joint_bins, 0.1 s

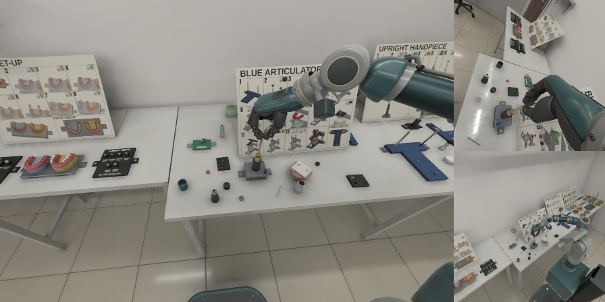R joints 113 67 -103 117 112 -55 -17, 467 -140 187, 3 5 -100, 46 89 5, 3, tips 15 37 124, 23 54 125, 7 56 125, -10 41 58, -22 41 52. Torso joints 559. Base. Head -6 49. Camera 130 -12 518, 65 -6 -75, -10 -100 0

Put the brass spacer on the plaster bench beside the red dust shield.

129 126 129 128 128 128 130 0 128 128 128 128 128 128 128 128 128 128 128 128 128 128 128 128 128 128 128 128 128
